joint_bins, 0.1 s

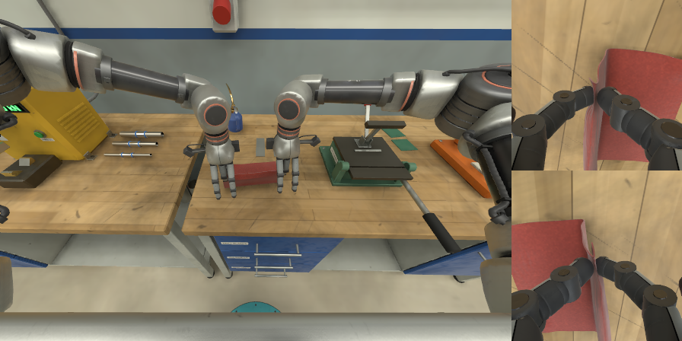R joints 102 26 -104 95 -80 81 59, 514 -86 97, 1 0 -100, -99 -13 -1, 0, tips 0 -12 145, 23 78 145, 0 5 147, -23 78 145. L joints 117 24 -124 101 -68 65 72, 491 98 97, 1 -1 -100, 99 12 1, 0, tips 0 10 145, 23 -78 145, 0 -7 147, -23 -77 145. Torso joints 672. Base. Head 0 48. Camera 129 0 521, 67 0 -74, 0 -100 0

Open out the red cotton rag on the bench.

125 130 126 138 123 124 136 0 128 128 128 128 128 128 128 128 128 128 128 128 126 126 126 136 122 122 139 0 128 128 128 128 128 128 128 128 128 128 128 128 128 128 128 128 128 128
